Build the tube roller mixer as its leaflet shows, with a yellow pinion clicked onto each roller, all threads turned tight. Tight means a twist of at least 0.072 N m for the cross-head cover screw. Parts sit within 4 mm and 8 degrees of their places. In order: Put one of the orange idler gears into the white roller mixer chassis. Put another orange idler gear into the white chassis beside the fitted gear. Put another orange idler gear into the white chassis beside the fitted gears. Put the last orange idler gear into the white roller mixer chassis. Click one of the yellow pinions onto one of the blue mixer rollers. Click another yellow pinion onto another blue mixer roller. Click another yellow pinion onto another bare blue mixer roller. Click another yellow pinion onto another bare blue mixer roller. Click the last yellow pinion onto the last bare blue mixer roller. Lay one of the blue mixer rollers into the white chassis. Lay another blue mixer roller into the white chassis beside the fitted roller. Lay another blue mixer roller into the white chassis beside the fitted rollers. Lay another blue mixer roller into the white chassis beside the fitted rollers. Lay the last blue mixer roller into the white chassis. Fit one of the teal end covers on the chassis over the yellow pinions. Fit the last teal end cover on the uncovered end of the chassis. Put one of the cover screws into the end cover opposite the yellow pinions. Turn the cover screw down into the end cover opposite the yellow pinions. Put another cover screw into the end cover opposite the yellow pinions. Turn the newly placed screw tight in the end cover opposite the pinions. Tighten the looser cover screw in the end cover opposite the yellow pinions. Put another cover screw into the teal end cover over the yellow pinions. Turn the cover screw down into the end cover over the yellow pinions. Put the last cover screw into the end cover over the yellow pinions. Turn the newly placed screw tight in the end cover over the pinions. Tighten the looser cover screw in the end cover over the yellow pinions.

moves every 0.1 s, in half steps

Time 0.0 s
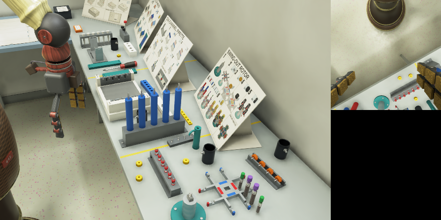C535 R434640433500600500513500599132e358500446

R497498500
B501500500
B504499500
R498496497 B509497500
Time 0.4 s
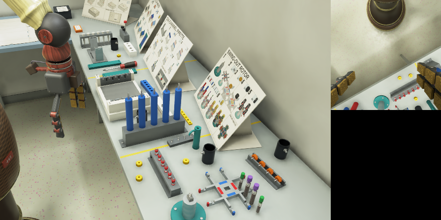C535 R434640433500600500513500599132e358500446

B515496500
B520495500
B524494500
B527493500
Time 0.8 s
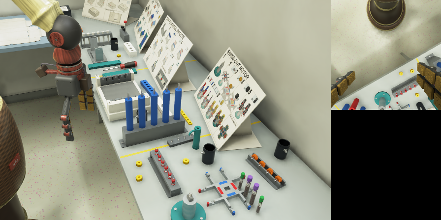C535 R443640430500600500513500599132e366500443

B531492500
B535491500
B539490500
B541489500
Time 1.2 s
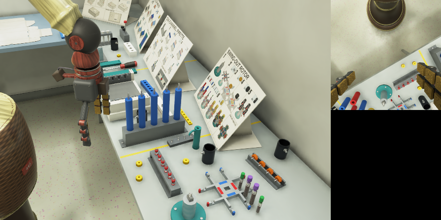C535 R456640424500600500513500599132e378500438

B543488499
B545488499
B546488500
B547488500
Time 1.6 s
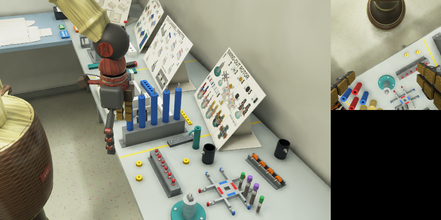C535 R473640417500600500513500599132e395500431

B547488500
B547488500
B545488500
B544488500
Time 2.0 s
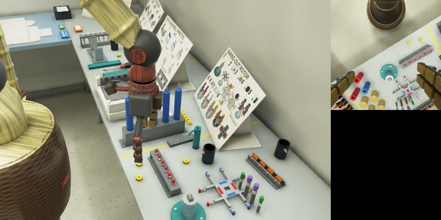C535 R491640410500600500513500599132e413500424

B542489500
B539490500
B536491500
B533491500
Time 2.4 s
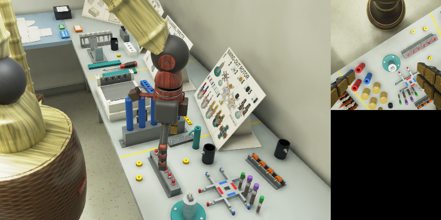C535 R506640404500600500513500599132e428500418

B529492500
B525493499
B520495499
B516496500
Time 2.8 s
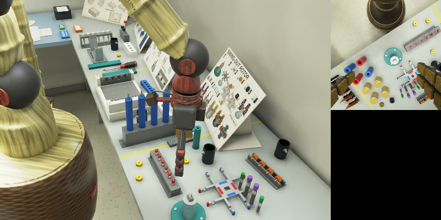C535 R515640400500600500513500599132e437500414

B511497501
B506498500
hold
hold
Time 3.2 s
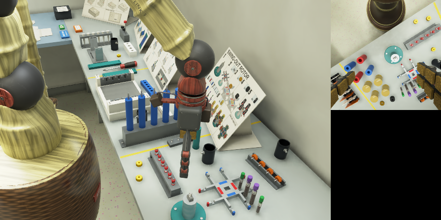C535 R517640399500600500513500599132e440499413

hold
hold
hold
hold
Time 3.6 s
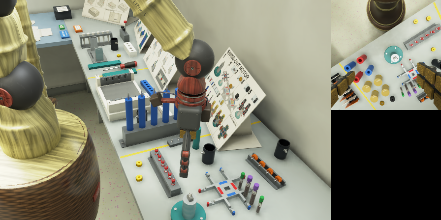C535 R517640400500600500513500599132e441500413

hold
hold
R505502506500494500460
R516508518500484500460
R537518535502468499460
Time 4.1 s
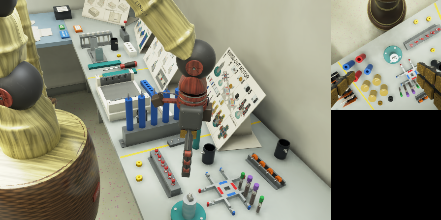C535 R518641401500600500508500600132e443500413

R552526551502456499500
R567534564502444499500
R573538572503438498460
R576540576503434498460
